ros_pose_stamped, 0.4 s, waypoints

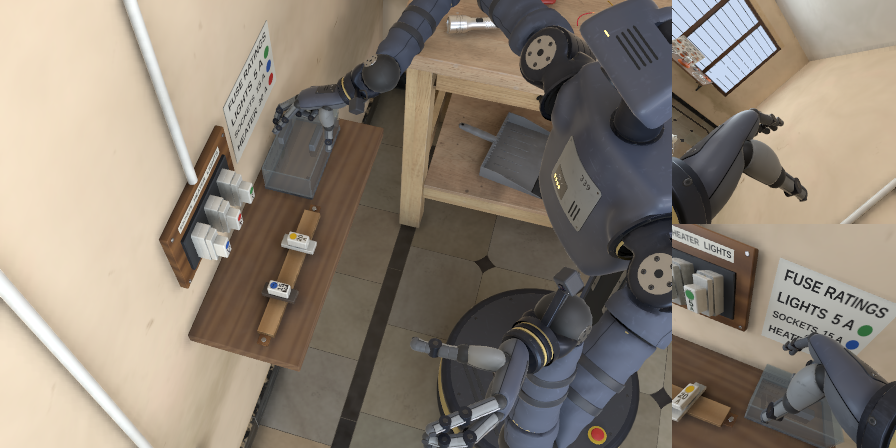R 521 -365 176, 37 19 -91, 82 -52 23, 96, tips 15 -10 124, 24 103 125, 7 104 126, -10 40 66, -21 39 59. L 496 352 595, 98 -18 13, -15 -97 -21, 96, tips 15 12 123, 21 -106 124, 4 -106 125, -13 -107 122, -28 -104 102. Base. Camera 636 643 1480, -9 -51 -85, -97 23 -4
right_pose: {position: {x: 0.5209, y: -0.3648, z: 0.1762}, orientation: {x: 0.845, y: 0.490, z: 0.213, w: 0.012}}
right_gripper: {position: 0.0960}
right_thumb: {thumb_x: 0.0154, thumb_y: -0.0101, thumb_z: 0.1235}
right_index: {index_x: 0.0237, index_y: 0.1033, index_z: 0.1251}
right_middle: {middle_x: 0.0066, middle_y: 0.1036, middle_z: 0.1256}
right_ring: {ring_x: -0.0098, ring_y: 0.0400, ring_z: 0.0662}
right_little: {little_x: -0.0211, little_y: 0.0391, little_z: 0.0594}
left_pose: {position: {x: 0.4957, y: 0.3517, z: 0.5945}, orientation: {x: -0.647, y: 0.129, z: -0.751, w: 0.012}}
left_gripper: {position: 0.0960}
left_thumb: {thumb_x: 0.0150, thumb_y: 0.0120, thumb_z: 0.1231}
left_index: {index_x: 0.0211, index_y: -0.1057, index_z: 0.1242}
left_middle: {middle_x: 0.0040, middle_y: -0.1062, middle_z: 0.1253}
left_ring: {ring_x: -0.0126, ring_y: -0.1069, ring_z: 0.1215}
left_little: {little_x: -0.0282, little_y: -0.1044, little_z: 0.1022}
base: {forward: 0.0000, left: 0.0000, turn_left: 0.000}

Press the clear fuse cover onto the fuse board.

right_pose: {position: {x: 0.5162, y: -0.4405, z: 0.1374}, orientation: {x: 0.853, y: 0.482, z: 0.174, w: -0.100}}
right_thumb: {thumb_x: 0.0155, thumb_y: -0.0105, thumb_z: 0.1235}
right_index: {index_x: 0.0237, index_y: 0.1035, index_z: 0.1251}
right_middle: {middle_x: 0.0066, middle_y: 0.1045, middle_z: 0.1255}
right_ring: {ring_x: -0.0098, ring_y: 0.0400, ring_z: 0.0659}
right_little: {little_x: -0.0216, little_y: 0.0392, little_z: 0.0589}
left_pose: {position: {x: 0.4964, y: 0.3514, z: 0.5943}, orientation: {x: -0.648, y: 0.129, z: -0.751, w: 0.012}}
base: {forward: -0.0001, left: 0.0000, turn_left: 0.000}
